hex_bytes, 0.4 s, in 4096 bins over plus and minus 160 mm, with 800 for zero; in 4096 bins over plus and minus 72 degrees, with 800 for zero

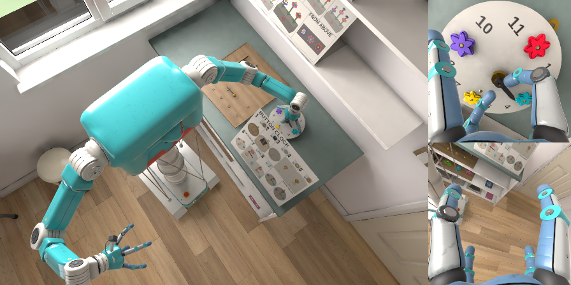R -260 1112 -17, 65 66 37, 34 18 -92, 126, tips 0 -73 123, 72 0 123, 0 72 123, -72 0 123. L 417 1474 623, 0 100 0, 82 0 57, 21, tips 0 17 111, 91 0 113, 0 -17 111, -96 0 109. Base. Camera 2346, 1 95 32, 100 -1 0

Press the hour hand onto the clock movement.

8008008008008008000008008008008008008008008008008008008007A47EB8047F47FC81DD57800800800800800800800800800800800800800800800
